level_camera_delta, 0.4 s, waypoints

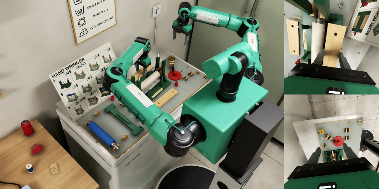R 252 1026 1408, -1 100 0, 76 1 -65, 76. L 13 1143 1243, 0 100 1, -76 -1 65, 49. Camera 1267, 1 74 68, 100 -2 0

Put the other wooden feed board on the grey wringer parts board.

R500500500 L603499402499502500490
